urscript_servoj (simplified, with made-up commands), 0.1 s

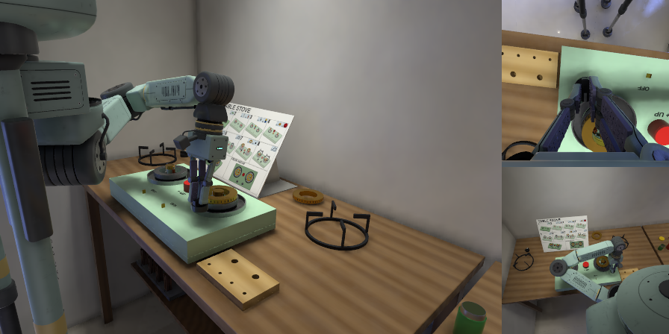R joints -47 97 69 139 59 98 89, 454 -116 136, -17 2 -99, 9 100 0, 11. Torso joints 618. Base. Camera -51 -643 445, 76 57 -31, 61 -79 3
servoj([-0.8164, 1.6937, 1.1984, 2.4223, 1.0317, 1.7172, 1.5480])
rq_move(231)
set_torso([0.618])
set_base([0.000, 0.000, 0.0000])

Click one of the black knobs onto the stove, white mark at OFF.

servoj([-0.8185, 1.6929, 1.1972, 2.4230, 1.0314, 1.7174, 1.5486])
rq_move(254)
set_base([0.002, 0.014, 0.0000])
